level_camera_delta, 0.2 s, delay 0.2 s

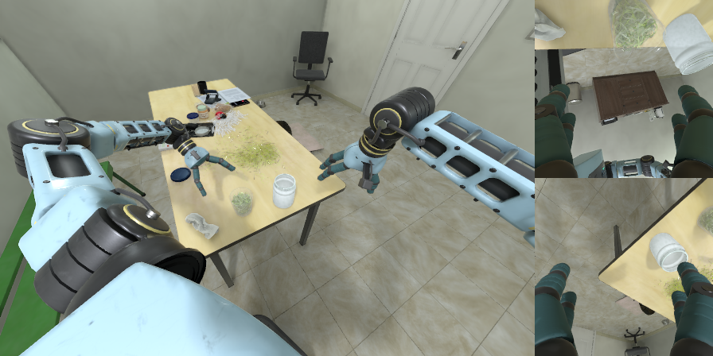R 216 354 339, -1 96 27, -96 -9 27, 112, tips 19 -66 131, 19 66 131, -19 66 131, -19 -66 131. L -179 472 442, 64 65 -40, 69 -27 67, 112, tips 19 66 131, 19 -66 131, -19 -66 131, -19 66 131. Camera 681, 0 72 69, 100 0 0

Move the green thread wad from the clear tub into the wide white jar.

R476512502508489499500 L491562523477466491500
